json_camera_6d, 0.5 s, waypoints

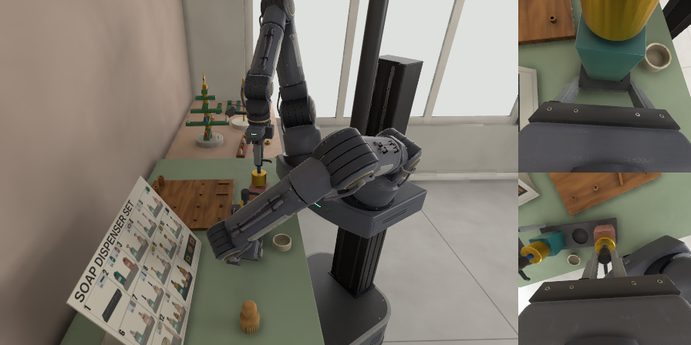R -1 -44 991, 0 86 50, 23 -49 84, 23. L -45 225 901, 13 34 93, 98 11 -18, 88. Base. Camera 672, 0 -86 -50
{"right": {"position": [-0.001, -0.044, 0.991], "rotation": [-0.972, -0.114, 0.204, 0.234, -0.489, 0.840], "gripper": 0.023}, "left": {"position": [-0.045, 0.225, 0.901], "rotation": [0.160, -0.933, 0.321, 0.978, 0.106, -0.180], "gripper": 0.088}, "base": [0.000, 0.000, 0.000]}

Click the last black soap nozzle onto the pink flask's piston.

{"right": {"position": [0.000, -0.033, 0.998], "rotation": [-0.972, -0.114, 0.204, 0.234, -0.491, 0.839], "gripper": 0.013}, "left": {"position": [-0.045, 0.225, 0.900], "rotation": [0.161, -0.933, 0.322, 0.978, 0.106, -0.181], "gripper": 0.081}, "base": [0.000, 0.000, 0.000]}
